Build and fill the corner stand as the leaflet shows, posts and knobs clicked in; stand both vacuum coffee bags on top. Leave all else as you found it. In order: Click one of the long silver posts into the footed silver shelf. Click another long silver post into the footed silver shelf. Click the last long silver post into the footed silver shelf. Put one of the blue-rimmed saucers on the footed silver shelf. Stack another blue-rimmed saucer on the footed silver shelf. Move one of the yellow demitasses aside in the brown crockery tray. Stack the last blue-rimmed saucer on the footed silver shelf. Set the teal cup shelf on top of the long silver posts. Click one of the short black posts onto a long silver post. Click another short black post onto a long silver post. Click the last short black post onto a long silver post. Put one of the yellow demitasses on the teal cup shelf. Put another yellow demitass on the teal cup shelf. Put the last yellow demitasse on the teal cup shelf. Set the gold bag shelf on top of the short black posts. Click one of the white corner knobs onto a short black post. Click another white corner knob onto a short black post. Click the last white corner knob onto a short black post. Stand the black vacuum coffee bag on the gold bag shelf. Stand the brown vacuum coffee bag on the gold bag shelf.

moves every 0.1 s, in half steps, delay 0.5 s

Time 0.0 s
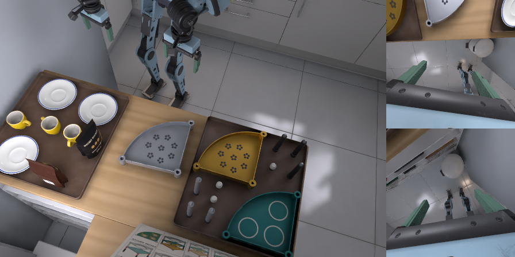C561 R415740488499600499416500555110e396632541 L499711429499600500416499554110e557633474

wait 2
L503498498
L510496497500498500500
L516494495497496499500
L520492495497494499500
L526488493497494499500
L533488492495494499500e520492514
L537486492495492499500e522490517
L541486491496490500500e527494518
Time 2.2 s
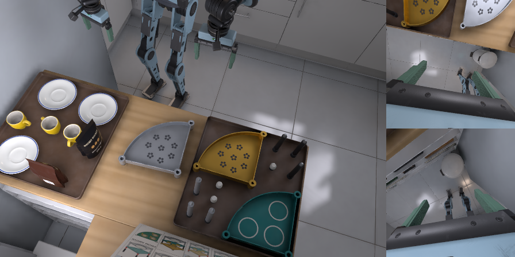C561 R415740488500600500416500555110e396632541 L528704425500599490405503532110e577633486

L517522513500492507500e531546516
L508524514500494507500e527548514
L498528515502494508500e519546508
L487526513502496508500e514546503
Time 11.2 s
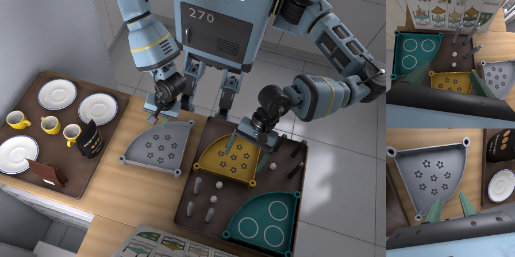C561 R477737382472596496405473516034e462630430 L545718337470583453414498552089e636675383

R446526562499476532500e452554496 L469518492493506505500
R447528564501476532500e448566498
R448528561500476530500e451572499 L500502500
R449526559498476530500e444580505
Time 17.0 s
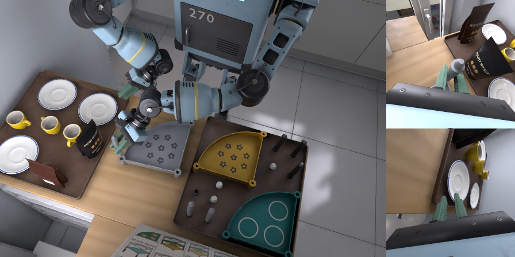C561 R442753419427560468445420476018e433661433 L446735354441571460443499582017e554689387

L501520497
L500522500
L500522500
L500524500
L500524500
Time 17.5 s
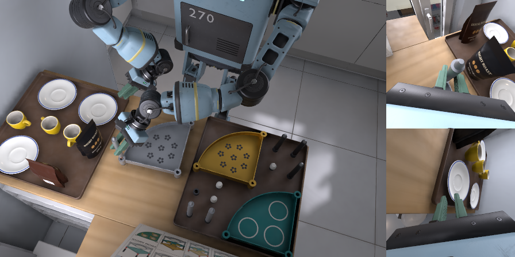C561 R442753419427560468445420476018e433661433 L446736354442571460444500583017e554689387

L500526500
L500532500
L500534500499500498500
hold
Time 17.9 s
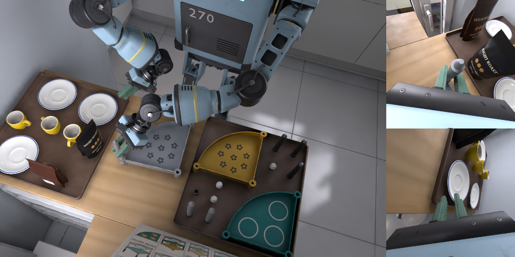C561 R442753419427560468445420476018e433661433 L446741353442571460443500582017e553691388

L502534499
L502532499502500495500
L502532499
hold
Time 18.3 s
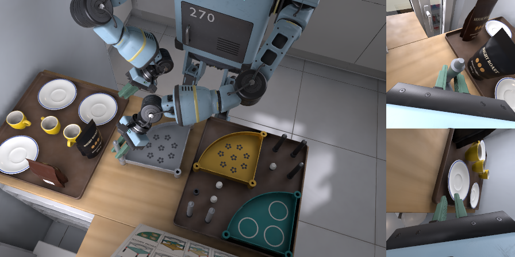C561 R443753419427560468445420476018e433661433 L446742353441570460444500583017e553692389

L502528499
L502518499
L502506499502500495515
R499498496 L502504499
hold
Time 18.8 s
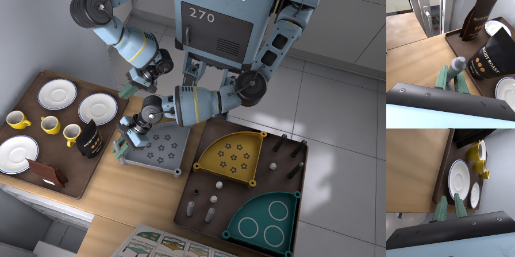C561 R443753419427560468445420476018e433661433 L446742353440569460444500583017e553693389

hold
L503496503
L517480513e521484482
L533458522500498500504
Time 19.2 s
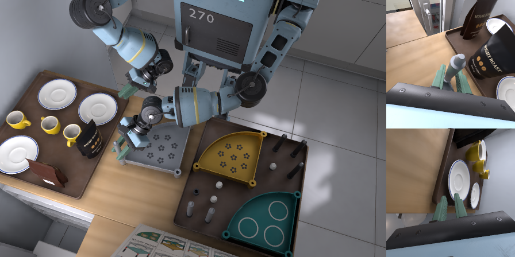C561 R442753419427560468445420476018e433661433 L446744353441571460444500583031e554694389

L544444529
L550440527502498499500
L564448496503492497500
L577464461507482495500
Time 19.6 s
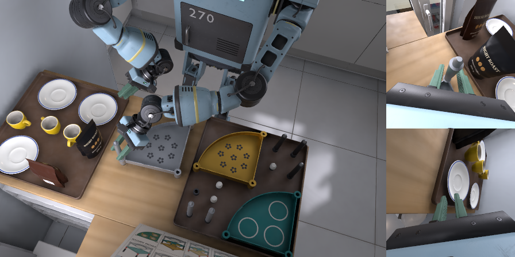C561 R442752419427560468445420476018e433661433 L446742354442571460444500583032e553693388

L584474440509476495500e559478474
L587480434509476495500e556476480
L586480433509476495500e555478482
L586478433509474495500e553480487
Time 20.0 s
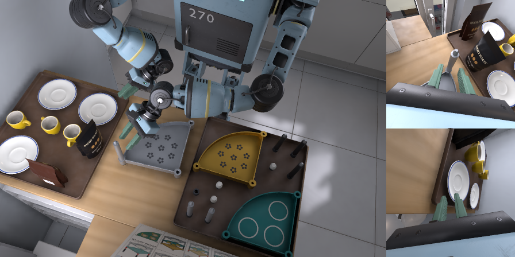C561 R442752419427560468445420476018e433661433 L456729359442571459443500582036e563688382

L586482433508474493500e549484489
L586478433506476494500e546482492
L589484434509476495500e547484494
L589486434509474495500e543484495
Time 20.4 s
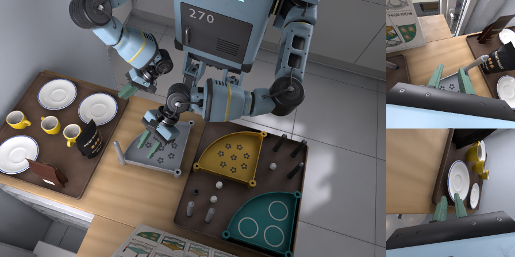C561 R442752419427560468445420476018e433661433 L474723346452575455430499571036e576683376

L587500434509474495500e537490495
L587510434508474493500
L589520436508474493500
L584528440507474495500
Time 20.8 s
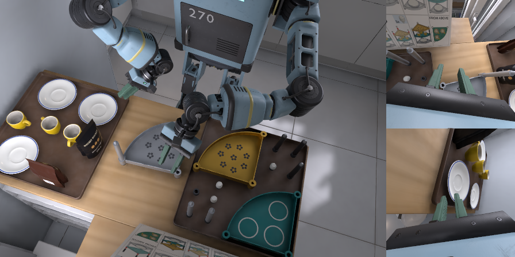C561 R442753419427560468445420476018e433661433 L493719332464580451418498557036e587679374

L570534451507478495500
L553530464505484496500
L529516481501490497500
hold
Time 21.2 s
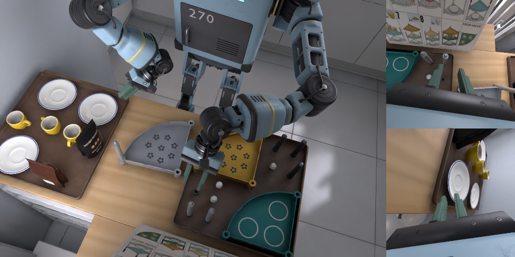C561 R442753419427560468445420476018e433661433 L512719318477584451409499540036e595677373

hold
hold
hold
hold
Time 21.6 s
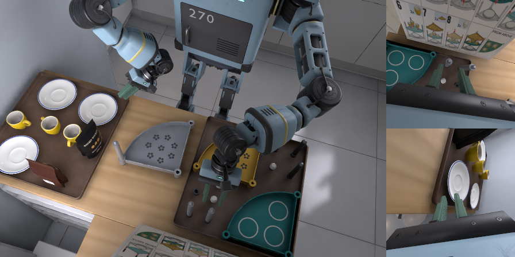C561 R442753419427560468445420476018e433661433 L526725308487587452404500527036e599679373

hold
L497518491
L495536481
L494544477e475512503
L494540477e475510503
L494536479e475512503
L496538482
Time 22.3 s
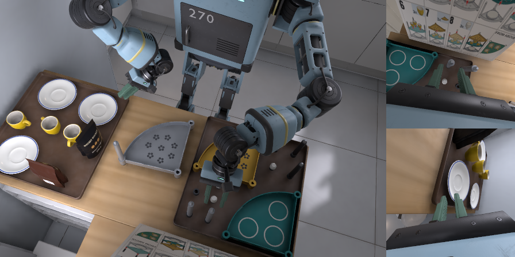C561 R442753419427560468445420476018e433661433 L526725308487586451403500526036e600679373

L496522489
hold
hold
L500500500500500500464
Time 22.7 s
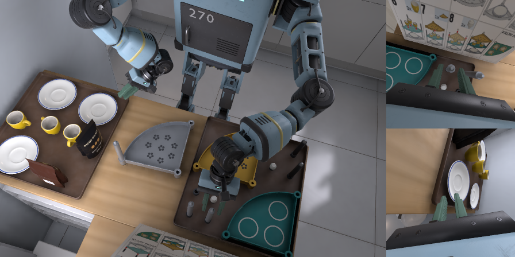C561 R442752419427560468445420476018e433661433 L525733303487587452403500526036e595682374

hold
hold
hold
hold
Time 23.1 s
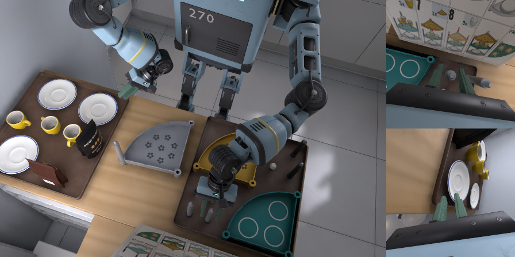C561 R442753419427560468445420476018e433661433 L524738301487587452403500526036e592684374

hold
L501480504
L500460511500502500500
L492458537500508500500
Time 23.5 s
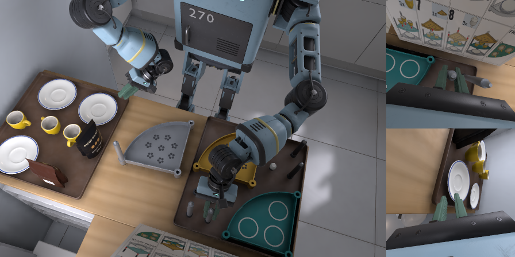C561 R442753419427560468445420476018e433661433 L524738301487587452403500526017e592684374

L482474566502514499500
L474482588502516499500
L469482596502520499500e530492500
L461484597500524500500e519492499
L449486595500526500500e502496499
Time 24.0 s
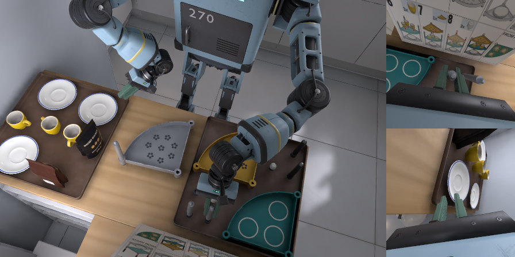C561 R442753419427560468445420476018e433661433 L524733302486586451404500527017e593682374

L435492585502530499500e478500499
L423494575502532499500e463500498
L427496556502528499500e459500498
L441500536500522500500e464500500
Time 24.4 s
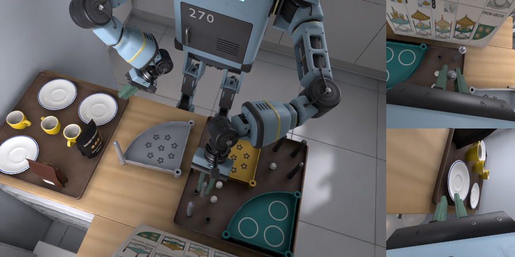C561 R442753419427560468445420476018e433661433 L518728321480586454408500540017e600681374

L468498516501514502500
L489498506
hold
hold
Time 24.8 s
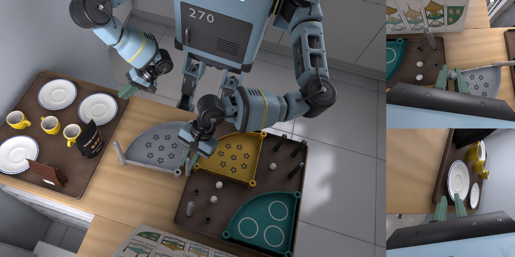C561 R442753419427560468445420476018e433661433 L504726339471587460419500559017e597680374

hold
hold
hold
L498504494497500499500
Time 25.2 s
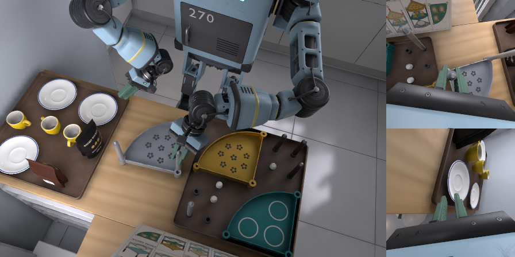C561 R442753419427560468445420476018e433661433 L498726342467587463424500565017e592680374

L494510489
L494516494
L497520499
L500522500
L500520500
L500522500
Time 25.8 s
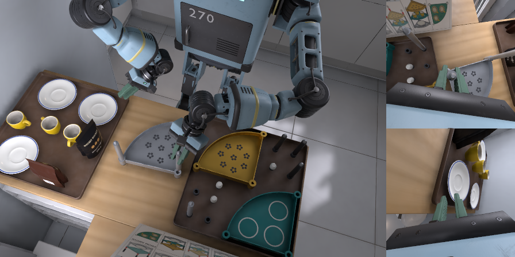C561 R442753419427560468445420476018e433661433 L497726342467587462424500565017e592681374

L502524499
L502522499
L502530499
hold
